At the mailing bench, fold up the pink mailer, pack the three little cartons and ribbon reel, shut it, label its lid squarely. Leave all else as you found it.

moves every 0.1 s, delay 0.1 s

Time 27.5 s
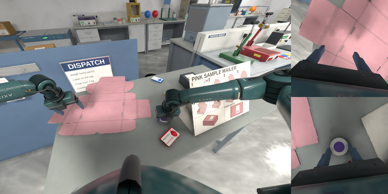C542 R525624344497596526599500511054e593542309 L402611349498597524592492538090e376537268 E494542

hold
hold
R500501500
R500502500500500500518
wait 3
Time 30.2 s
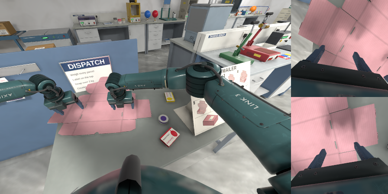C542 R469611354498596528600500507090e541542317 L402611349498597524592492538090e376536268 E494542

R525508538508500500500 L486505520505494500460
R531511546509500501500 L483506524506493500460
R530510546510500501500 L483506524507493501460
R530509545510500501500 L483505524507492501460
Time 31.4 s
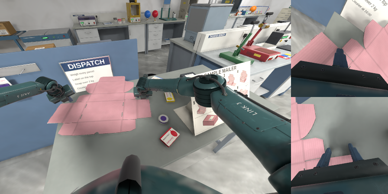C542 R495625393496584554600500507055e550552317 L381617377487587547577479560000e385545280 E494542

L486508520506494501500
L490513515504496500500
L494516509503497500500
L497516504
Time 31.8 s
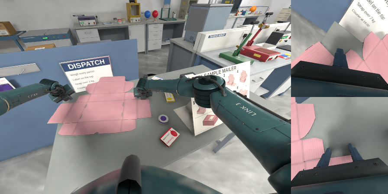C542 R495625394496584555600501507055e550553317 L376622385482583552572475564000e391550285 E494542

L499513502
L500507502
L500506501
hold
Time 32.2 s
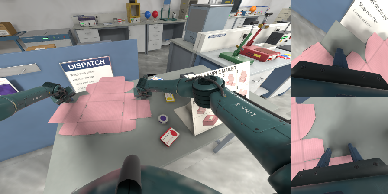C542 R495625394496583555600501507055e549553318 L375625386482583553572474565000e393554287 E494542

hold
R500503493 L500505494
R499503486499499499500 L499503485
R497502480499498499500 L498503474499498500500e478486482
R494502477498497499500 L496503467498497500500
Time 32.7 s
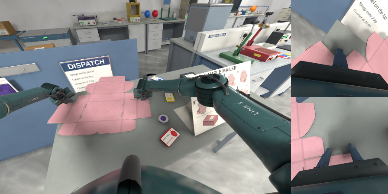C542 R495625391496583556600500507055e552552317 L375625382481582554572474565000e390552284 E494542

R492502478499497500500 L494504465499497500500
R491502480499496500500 L493504465499497499500
R492502481499496499500 L494503465499496499500
R492503481499496499500 L493503464498496500500
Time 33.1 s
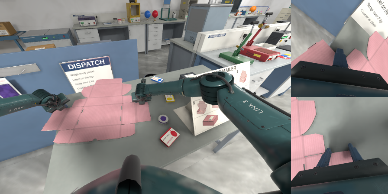C542 R491625382493583555599500512055e555550318 L373625369479582553568474568000e380547274 E494542

R492503480499497500500 L493503465498496500500
R492502480499497500500 L494504465498496500500
R491502480499496499500 L494504465499496500500
R491502480499496499500 L493504464499497500500
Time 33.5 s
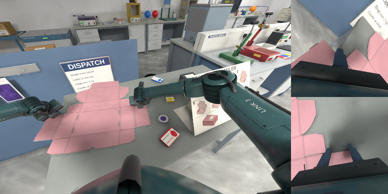C542 R488626375490584554599500517055e556549318 L370625355476582551565474572000e373544262 E494542

R491502480500496500500 L494505464498496499500
R493502480500496500500 L496503464499496499500
R494502480500496500500 L499501465500496500500
R495502480499495500500 L499501465500496500500
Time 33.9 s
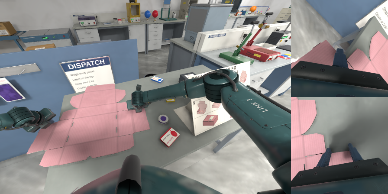C542 R485626367488584554597500522055e557548318 L368626340474583550561474575000e368544250 E494542

R495502480499495499500 L500502464499496500500
R495502480499495499500 L500502464499496500500
R494502479499495500500 L501502465500496500500
R495502479499495500500 L501501465500495500500
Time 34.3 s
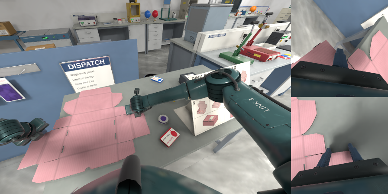C542 R483626359484583553596500528055e559548318 L368626324470583548556475579000e366543237 E494542

R497502479499496499500 L502501465500496500500
R499502479499496499500 L503501466500496500500
R501502478499496500500e504497500 L505502465499496500500
R504502477499496500500 L508501466499497499500e502497475
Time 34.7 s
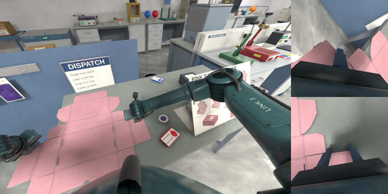C542 R482626351481583552594500534055e560547318 L370627309467583546551475582000e366542226 E494542

R506502476499497499500 L509501467500498499500e504498473
R506502476499498499500 L509500469500498500500e505498475
R507502477498498499500 L509500474500498500500e505497479
R508502480 L508500479
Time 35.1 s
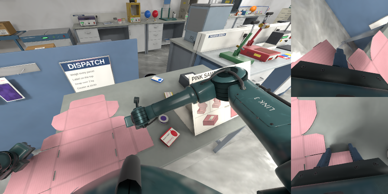C542 R484625341479583551593500537055e563546318 L373626295466583544548475584000e367540214 E494542

R507502484 L506501484
R504502490 L504501489
R503502496 L502501495
L501500499
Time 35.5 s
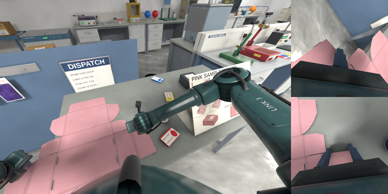C542 R486625335479584551592501538055e565547318 L376627289466583544547475584000e368539209 E494542

R501502500
hold
L500500501499501500500
L498500504493505497500
L497500507487510494500
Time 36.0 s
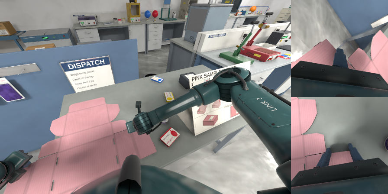C542 R487625335479584550592500538055e565547318 L376627289467584543548476584000e368539209 E494542

L497499509485513492500
L497499509484513492500
L497499508484513492500
L498499508485512492500
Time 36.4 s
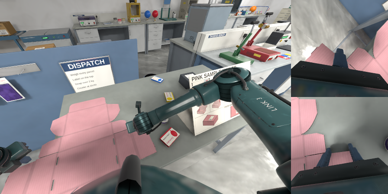C542 R487625335479584550592500538055e565547318 L374626293483595527561488578000e367539213 E494542

L499501506488510494500
L500505504492507496500
L500509502495504497500
L500511499
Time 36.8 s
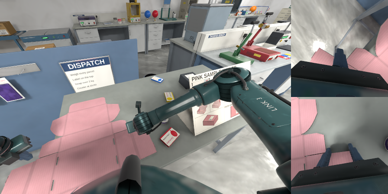C542 R487625335479584550592500538055e565547318 L374627295494599514571494571000e366540220 E494542

L500507493
L501502489
L502500488
L502500489
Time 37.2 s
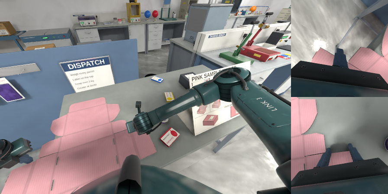C542 R487625335479584550592500538055e565547318 L374630292495599513571494570000e366540221 E494542

L502501492
R500500501 L502500494
R500492503 L500495499
R499483505 L498489504
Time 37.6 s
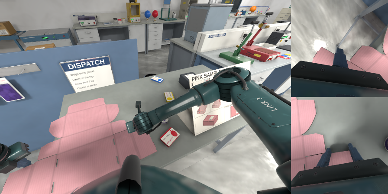C542 R487625335479584550592500538055e565547318 L375630289495599513571494570000e366539217 E494542

R498475506 L498483505
R498475503 L499478503
R499483502 L500474501
L500474501
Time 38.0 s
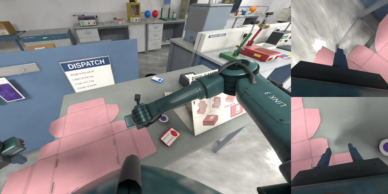C542 R486616337479584550592500538055e566541318 L374621291495599513571494570000e367539215 E494542

R500499500 L500484501
R500500500
hold
hold
B497502503
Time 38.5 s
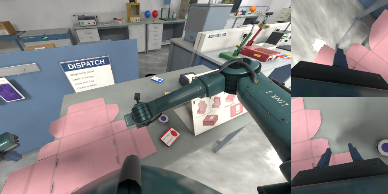C542 R486615337479584550592500538055e566540318 L374616291495599513571495570000e367538213 E494542

B491507511
B482515522
B473521532
B466526541
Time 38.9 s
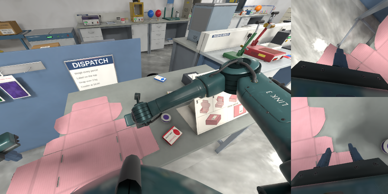C542 R486615336479584550592500538055e566540318 L374616291495599512571495570000e366538213 E494542

B462529546
B460531549
B461530548
B464527544
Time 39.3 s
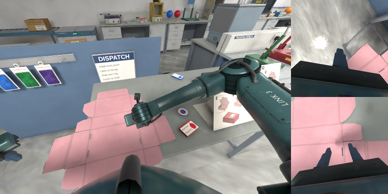C542 R486615337479584550592500538055e566540318 L374616291495599513571495570000e367538213 E494542

B470523536
B478517527
B488510516
hold
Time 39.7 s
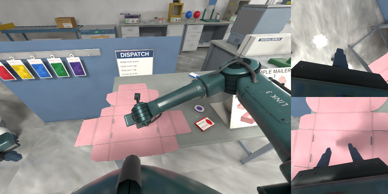C542 R486615337480584550592500538055e566540319 L375616291495599513571494570000e367538213 E494542

hold
hold
hold
hold
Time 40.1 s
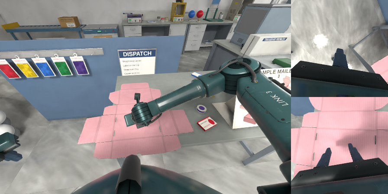C542 R486615337479584550592500538055e566540318 L374616291495599513571494570000e367538213 E494542

hold
hold
R503503504494503498540 L524501500500497494500
R506505508487507496540 L548501501499494489500
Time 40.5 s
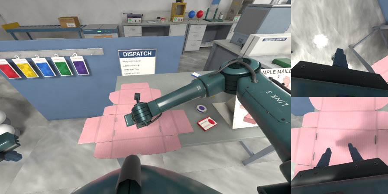C542 R486615337479584550592500538055e566540318 L374616291495599513571495570000e367538213 E494542

R507506510484508496540 L558501501499493487500
R507506510484508496534 L557502501499492487500
R507505509484508496500 L558502500499492486500
R507505509484508496500 L557501501499493486500
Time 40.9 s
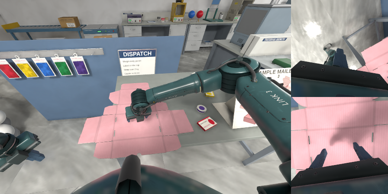C542 R489618341489594533596502528084e565539318 L397616291511599512562484577000e366539217 E494542

R507505509484508496500 L557500501498493486500
R507506509484508496500 L557500502499492486500
R505507507487507497500 L557500502499492486500
R504510505489506498500 L558501501499493486500
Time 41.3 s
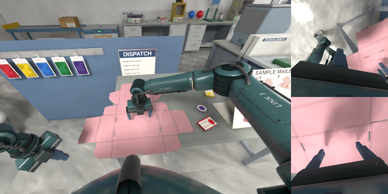C542 R492620345498600508599501515100e562542318 L424617292532594513546473584000e365541225 E494542

R502513504494503498500 L557500501499493486500
R501516502498501499500 L557500501499492486500e503508531
R501515500 L557500502499492486500
R501513500 L555500502500493487500
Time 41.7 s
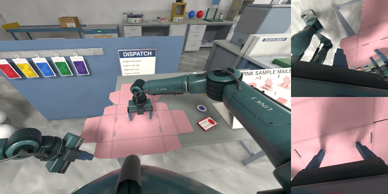C542 R493625346500600500599500510100e559547318 L446617292547587515532468589000e366545238 E494542

R501510500 L551503500500494488500
L543508499501494490500
R501510500 L527517495505495494500
L513526491508497498500
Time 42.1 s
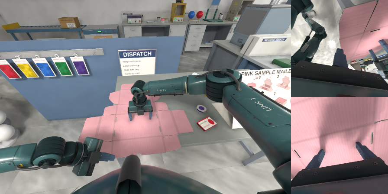C542 R493626346500600501599500510100e558548319 L469620292560577521517462591000e370553251 E494542

L503533493510498500500
L500534498510498501500
L499522500507499502500
L499508501
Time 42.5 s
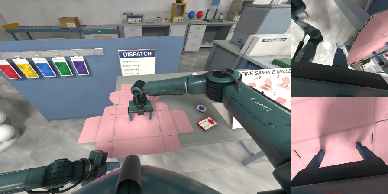C542 R493626346500600501599500510100e559548319 L471633290559574533514450586000e372564249 E494542

hold
hold
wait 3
L500501502
hold
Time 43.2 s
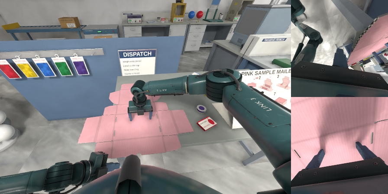C542 R493626346500600501599500510100e559548319 L471633290558574534514449585000e373566248 E494542

hold
hold
L500498505500499500500
L500496509
L500496511501500500500
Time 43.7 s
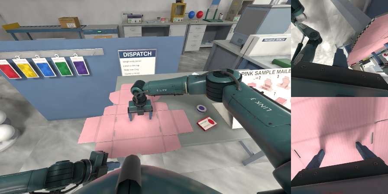C542 R493626347500600501599500510100e559548319 L471633291558574535514449585000e373566248 E494542

L500495511
L500488509
L500481507
L499476510500500500500
